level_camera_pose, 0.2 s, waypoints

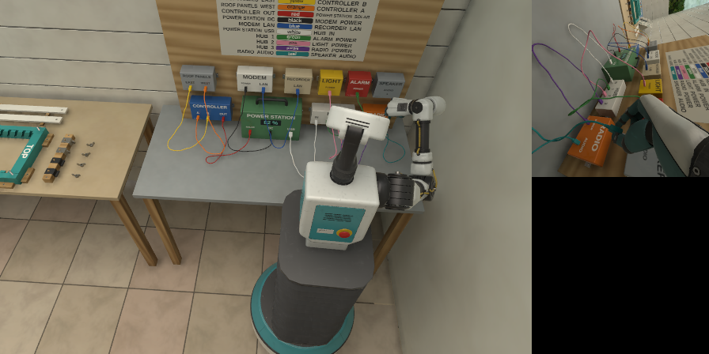R 559 1089 1169, 8 78 62, -99 -1 14, 1, tips 15 36 124, 16 58 126, 7 45 64, -10 43 57, -22 41 52. Base. Camera 2168, 1 80 60, 100 -1 0
R640772542508578562401499514001t500500500i500500500m500500500r500500500l500500500 B500500500

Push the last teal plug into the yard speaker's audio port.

R639781532516585550405499532000t502515495i502486495m500500499r500500499
